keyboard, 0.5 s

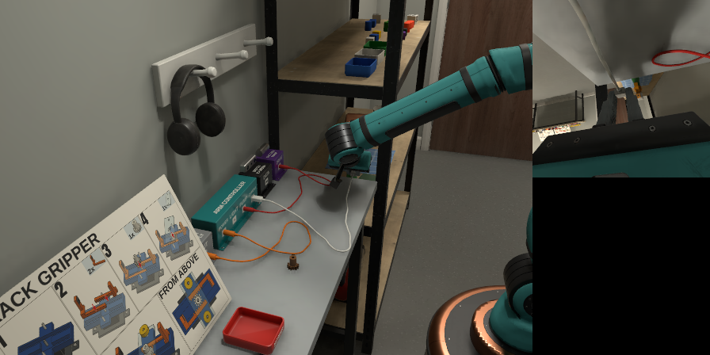R 238 626 1256, 26 69 67, -93 0 36, 17. Camera 682, -1 45 89, 100 3 0

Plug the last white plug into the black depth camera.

> a27 r11 s2 q12 x17
